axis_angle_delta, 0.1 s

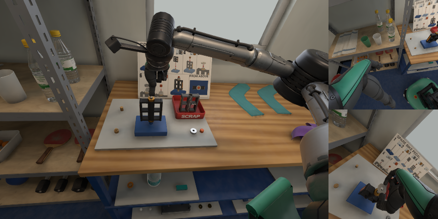R 519 -209 1036, -1 0 -100, 93 -37 -1, 15, tips 17 26 107, 17 66 108, 7 45 64, -10 42 58, -21 42 52. L 401 346 1209, -31 -29 -91, -95 13 29, 96, tips 15 12 123, 21 -106 124, 4 -106 125, -13 -107 122, -28 -104 102. Base. Head -28 32. Camera 143 -42 1288, 67 -40 -63, -47 -88 7

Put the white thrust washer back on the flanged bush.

right position: 0.0 -0.1 0.0; rotation: 0.89 -0.45 -0.01 0.1; gripper: 0.0; thumb: 0.0 0.3 -0.2; index: 0.1 -0.5 -0.2; middle: 0.0 0.0 0.0; ring: 0.1 -0.1 0.0; little: 0.0 0.0 0.0
left position: 0.0 0.0 0.0
base: 0.0 0.0 0.0
